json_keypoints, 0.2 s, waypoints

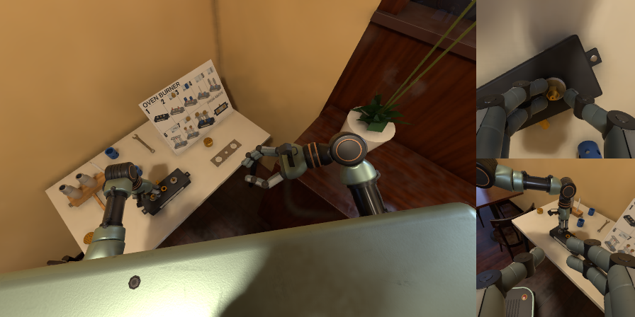R 334 -73 401, 11 88 -46, 99 -7 11, 24, tips 0 -21 145, 12 20 146, -12 20 146. L 427 321 69, 1 -1 -100, -13 99 -1, 18, tips 0 18 145, 12 -17 146, -12 -17 146. Base. Head -8 61. Camera 117 -9 874, 48 -7 -88, -15 -99 0
{"right": {"points": [319.9, -178.2, 456.8, 311.7, -71.1, 398.9, 355.4, -74.2, 403.9], "thumb": [0.0, -21.2, 145.4], "index": [11.5, 20.0, 146.2], "middle": [-11.5, 20.0, 146.2]}, "left": {"points": [426.5, 322.6, 189.0, 424.9, 339.6, 68.7, 429.7, 302.4, 69.3], "thumb": [0.0, 17.8, 145.0], "index": [11.5, -17.1, 146.2], "middle": [-11.5, -16.7, 146.3]}, "base": [0.0, 0.0, 0.000], "head": [-0.146, 1.067]}

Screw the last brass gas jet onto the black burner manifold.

{"right": {"points": [320.0, -178.1, 456.8, 312.0, -71.1, 398.9, 355.4, -74.1, 403.8], "thumb": [0.0, -20.8, 145.1], "index": [11.5, 20.3, 146.3], "middle": [-11.5, 20.3, 146.3]}, "left": {"points": [425.0, 322.4, 189.1, 415.0, 336.5, 68.9, 437.6, 306.4, 69.3], "thumb": [0.0, 17.9, 145.0], "middle": [-11.5, -16.8, 146.3]}}
